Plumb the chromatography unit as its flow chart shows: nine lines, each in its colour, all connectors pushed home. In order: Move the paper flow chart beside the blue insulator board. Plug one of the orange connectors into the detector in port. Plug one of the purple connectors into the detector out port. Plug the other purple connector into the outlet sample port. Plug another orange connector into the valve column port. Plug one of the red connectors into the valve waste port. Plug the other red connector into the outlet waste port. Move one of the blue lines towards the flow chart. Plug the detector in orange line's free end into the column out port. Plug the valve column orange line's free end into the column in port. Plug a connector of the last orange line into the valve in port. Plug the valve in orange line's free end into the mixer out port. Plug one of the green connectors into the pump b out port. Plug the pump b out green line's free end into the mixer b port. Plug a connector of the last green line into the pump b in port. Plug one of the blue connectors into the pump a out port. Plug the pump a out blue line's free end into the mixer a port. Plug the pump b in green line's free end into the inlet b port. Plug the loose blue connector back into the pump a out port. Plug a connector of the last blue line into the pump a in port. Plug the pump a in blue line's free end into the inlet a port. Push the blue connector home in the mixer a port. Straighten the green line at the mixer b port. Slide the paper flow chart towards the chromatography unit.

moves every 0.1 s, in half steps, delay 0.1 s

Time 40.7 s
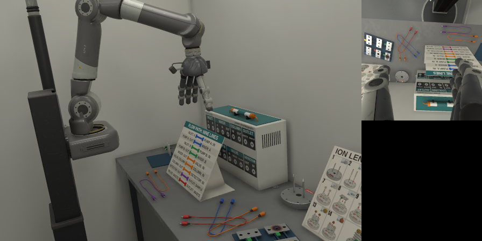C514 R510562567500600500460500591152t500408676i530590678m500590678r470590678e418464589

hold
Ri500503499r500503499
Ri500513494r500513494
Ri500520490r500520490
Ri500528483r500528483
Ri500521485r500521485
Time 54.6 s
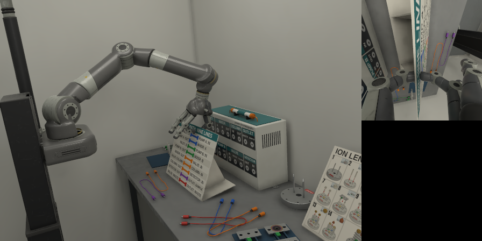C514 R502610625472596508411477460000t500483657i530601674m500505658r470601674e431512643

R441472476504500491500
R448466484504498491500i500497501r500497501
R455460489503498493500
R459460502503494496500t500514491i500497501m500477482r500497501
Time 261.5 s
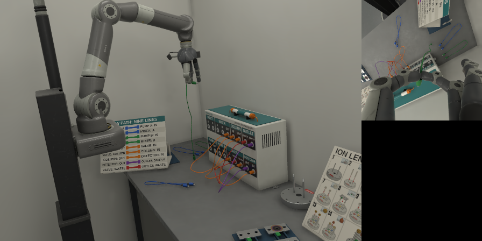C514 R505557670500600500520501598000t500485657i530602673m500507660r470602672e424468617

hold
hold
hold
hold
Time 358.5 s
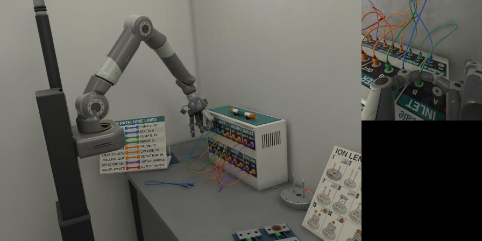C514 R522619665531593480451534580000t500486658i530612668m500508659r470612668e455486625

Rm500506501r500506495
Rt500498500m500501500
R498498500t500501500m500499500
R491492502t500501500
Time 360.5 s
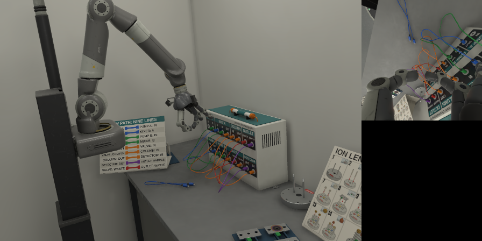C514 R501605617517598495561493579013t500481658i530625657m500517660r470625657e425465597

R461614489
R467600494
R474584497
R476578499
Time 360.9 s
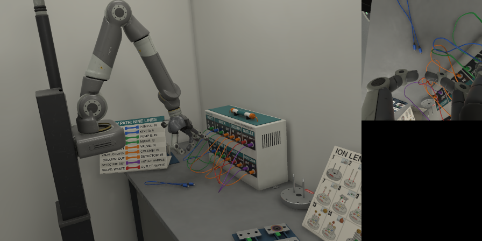C514 R492629614518598495564493576013t500481658i530625657m500517660r470625657e441471605

R478582500
R480584500500498500500
R484576499
R488564498498498500500e529566583
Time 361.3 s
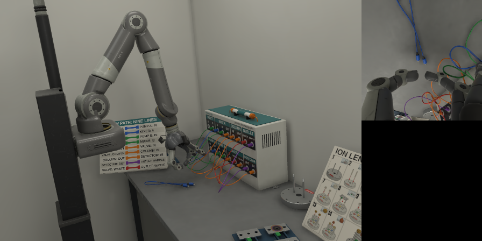C514 R487648613518598495564493577013t500481658i530625657m500517660r470625657e453484625

R492544498e517550560
R496528501e512532533
R498514500e508516514
Re501506504
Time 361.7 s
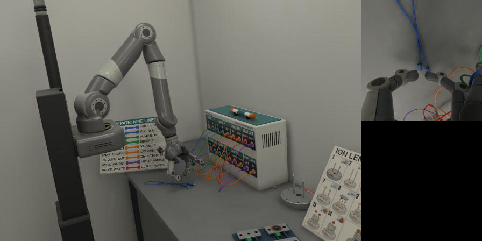C514 R485658613518598494563493577013t500481658i530625657m500517660r470625657e458495638

hold
hold
hold
hold
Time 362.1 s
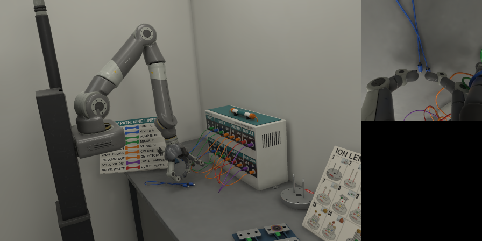C514 R485659613518598494563493577013t500481658i530625657m500517660r470625657e458496638

R498506502500494500500
R495514503500490500500t500502499i500498502m500497498r500498501
R493524505500488500500t500502500i500501500m500498500r500499500
R493530505500490500500t500502499i500499501m500497499r500499501
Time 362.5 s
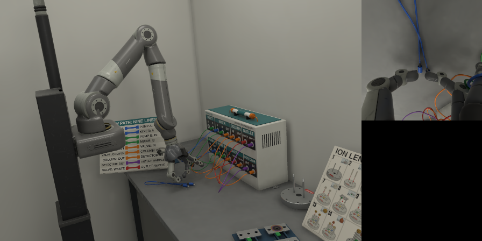C514 R485660613518598495560493580012t500481658i530624657m500517659r470624657e459497640

R494532501500494500500t500504498i500493506m500494497r500495504
R496530499500496500500t500501500i500499501m500499500r500501500
R498524500t500503499i500497503m500496499r500497502
R498516500t500499502i500502498m500503503r500504497
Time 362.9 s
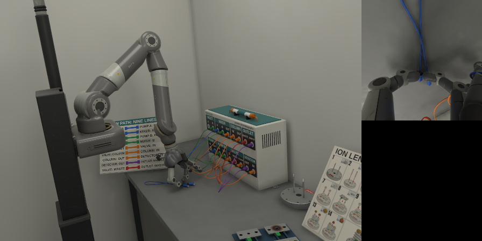C514 R484667614518598496556493583005t500484656i530622659m500512657r470621660e462505645

R496510499t500499501i500501499
Rt500503501i500499501m500498502
Rt500505501m500496501
hold
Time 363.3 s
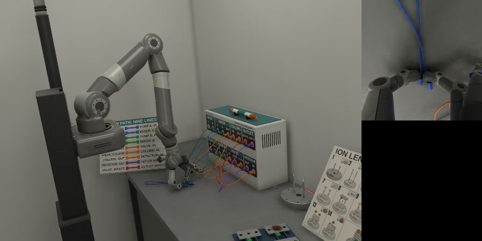C514 R484669615517598496557493582005t500484657i530626656m500513660r470625657e463507645

Rt500505500m500500499
Rt500501499m500497499
Rt500502498i500496504m500494497r500498501
Ri500493506r500496503
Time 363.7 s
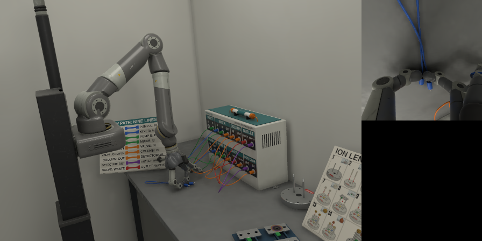C514 R484669615517598497557493582000t500489658i530627655m500512660r470624658e463507645

Ri500492507r500496503
Rr500499501
Ri500492506
hold
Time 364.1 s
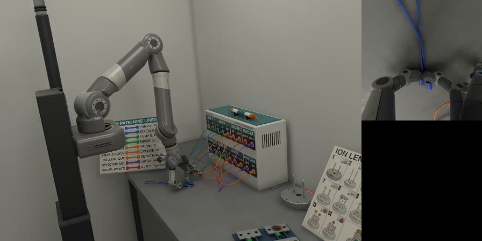C514 R484669615517598497556493582000t500488657i530622659m500511660r470615665e463507646

Ri500492506r500501499
R495502495
R495494495
R495484495i500495504r500499501
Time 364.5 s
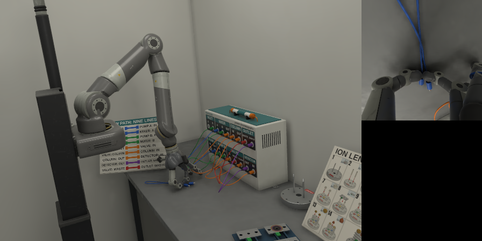C514 R484669615518598497556493582000t500488657i530617663m500511659r470617664e463507646

R492462498498490500500
R487436502495482503500
R476424508490468508500r500501499
R469424514483450513500
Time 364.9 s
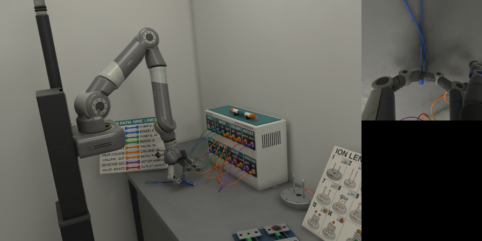C514 R483661615516599496551495586000t500488658i530615665m500510659r470616664e458497641

R464426520479438514500i500495503m500495498r500500499
R461426525473428513500t500503498i500492506m500494497r500500499
R468422539470418508500i500493505r500500499
R470420559466412508500t500504498i500493504m500493496r500501499e430458485
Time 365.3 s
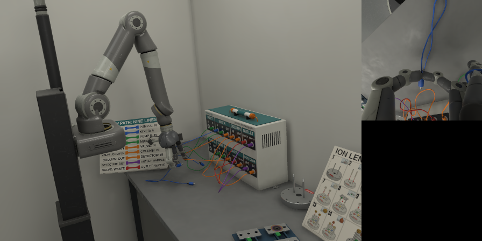C514 R477644619510599486512512598000t500488657i530613666m500509660r470613667e448480623

R463418576463404503500t500505498i500494504m500492496r500506496
R475408587464410495500t500505497i500494504m500491495r500506496
R490410586469418492500t500506497i500495503m500490495r500505497
R497418591476426489500
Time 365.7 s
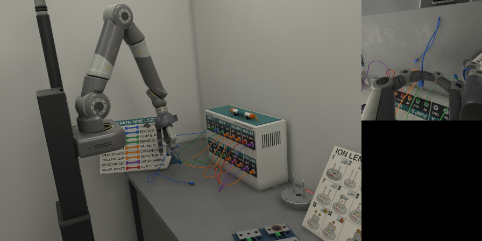C514 R476625634518594471461534586000t500488658i530604672m500509660r470603673e434472620

R496426605480434488500t500507496i500497501m500489494r500510494
R506440619488444488500i500497501
R519458624496456491500i500497501r500517490
R528482613501468494500
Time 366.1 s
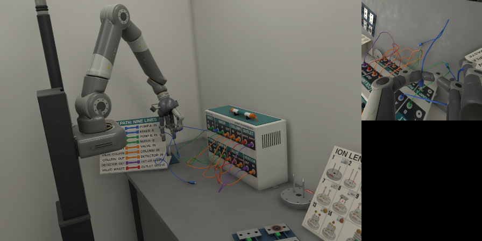C514 R485611652530588464441547566000t500488658i530597675m500509660r470588681e431472625

R532510600507482497500i500499500
R530546577512496500500r500520490
R528576556516506503500r500518491
R522596547518512503500
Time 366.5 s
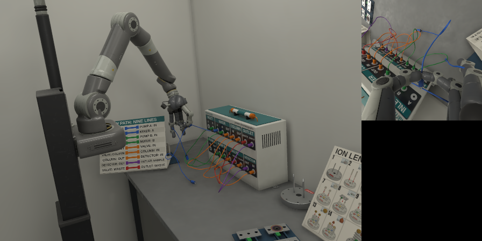C514 R497615668529589464442546567000t500488658i530594677m500509660r470585682e441482635

R513608547518514501500
R507606556514514501500
R507594558512510500500r500513493
R512574543508502502500
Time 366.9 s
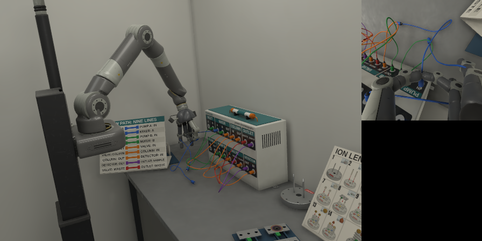C514 R503637674521593469455537581000t500488658i530594676m500509660r470586682e454496644

R516556523502496500500
R519544508r500517492
R518534499
R513524498r500514493
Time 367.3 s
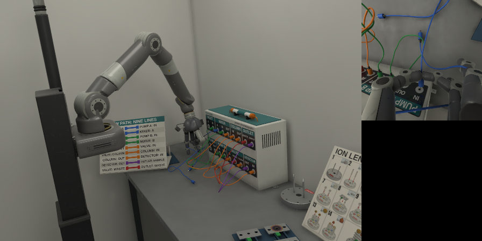C514 R510649674518595475460530587000t500489658i530594676m500509660r470582683e462504644

R508516502
R501512506490494498500
Rr500509495
hold
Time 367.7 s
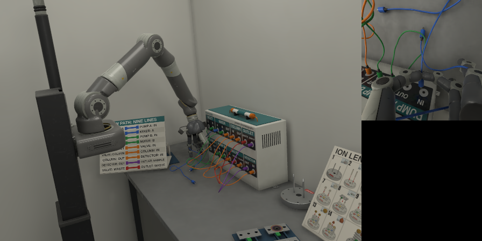C514 R513651672519595475459531586000t500489658i530594676m500509660r470586680e464505643

R493508513
hold
R493508515
R492508519
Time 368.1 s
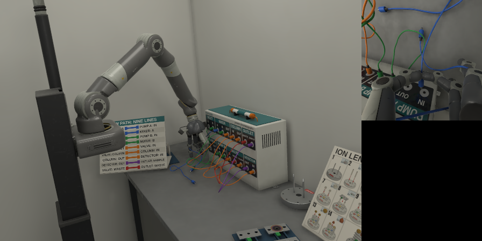C514 R513651671519595475459531586000t500489658i530595676m500509660r470585680e464505643

R492510521
R493512525
R495512528
R497512528
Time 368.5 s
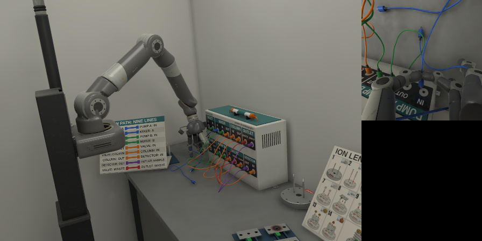C514 R513651672519595475459531586000t500489658i530595676m500509660r470585680e464506644

R499512526
R501514527
R501516525
R497516524
